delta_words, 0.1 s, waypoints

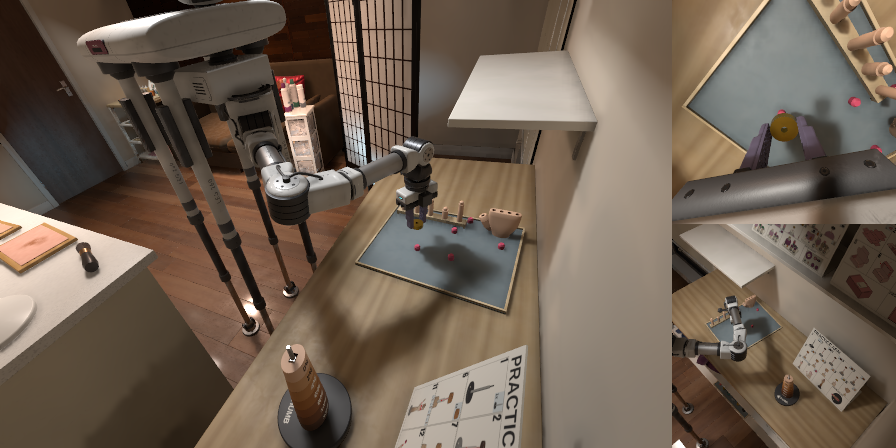R 163 576 740, 1 100 0, 88 0 47, 36. Base. Camera 680, -8 60 80, 99 14 0

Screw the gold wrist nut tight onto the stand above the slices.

R left 66 up 49 near 69 tipaway 0 close 36 B501500500
